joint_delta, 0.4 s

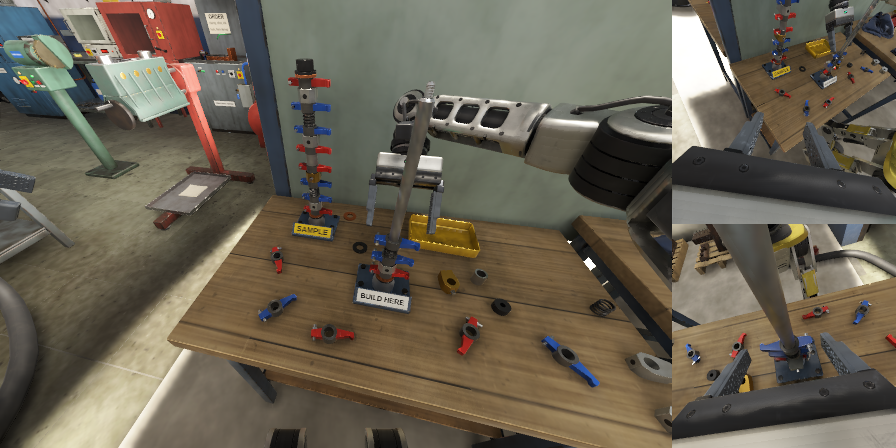R joints 96 20 -102 59 -44 113 -124, 428 -116 180, -70 14 -70, 21 98 0, 97. L joints 58 115 -46 112 149 -68 122, 337 372 304, 44 -63 -64, -82 -57 0, 56. Torso joints 308. Base. Head 0 42. Camera 124 0 449, 75 0 -66, 0 -100 0

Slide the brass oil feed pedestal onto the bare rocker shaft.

R549545483465521478549480 L500500503499500498502500 T498 B500500500 E500499
